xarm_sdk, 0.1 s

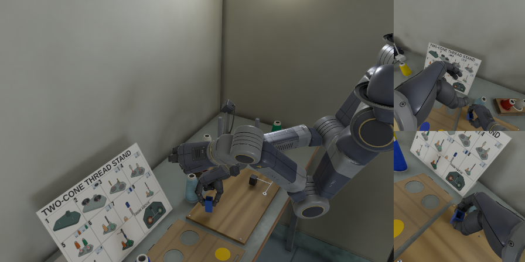R 505 201 64, -7 23 -97, 95 31 1, 18, tips 15 30 124, 24 62 125, 6 63 125, -10 40 59, -21 40 53. L 501 301 320, 43 -56 -71, -80 -60 0, 57, tips 15 -10 124, 24 -83 126, 6 -83 125, -10 -40 66, -22 -39 59. Base. Camera 78 919 865, 47 -71 -53, -84 -54 -2
right.set_servo_cartesian([505.0, 200.8, 64.2, 179.6, -13.6, 108.0])
right.set_gripper_position(161)
right.move_thumb(15.1, 29.6, 124.1)
right.move_index(23.6, 62.3, 125.2)
right.move_middle(6.1, 63.2, 124.8)
right.move_ring(-9.7, 40.3, 58.5)
right.move_little(-21.4, 40.1, 53.3)
left.set_servo_cartesian([500.7, 301.3, 320.2, -179.7, -45.0, -53.2])
left.set_gripper_position(508)
left.move_thumb(15.0, -10.5, 124.4)
left.move_index(23.9, -82.7, 125.5)
left.move_middle(6.0, -82.9, 125.2)
left.move_ring(-9.8, -40.2, 65.8)
left.move_little(-21.5, -39.1, 59.3)
base.move(0.0, 0.0, 0.0)

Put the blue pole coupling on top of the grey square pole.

right.set_servo_cartesian([505.1, 196.8, 69.2, 179.6, -13.6, 107.8])
right.set_gripper_position(29)
right.move_thumb(17.3, 51.7, 116.4)
right.move_index(21.8, 50.5, 121.3)
right.move_middle(5.6, 53.3, 120.8)
right.move_ring(-9.8, 40.8, 57.5)
right.move_little(-21.3, 40.9, 51.9)
left.set_servo_cartesian([500.8, 301.5, 320.1, -179.6, -45.0, -53.2])
left.set_gripper_position(510)
left.move_thumb(15.1, -10.5, 124.4)
left.move_index(23.8, -82.9, 125.5)
left.move_middle(6.0, -83.0, 125.2)
left.move_ring(-9.9, -40.3, 65.8)
left.move_little(-21.3, -39.1, 59.3)
base.move(-0.2, 0.1, 0.0)
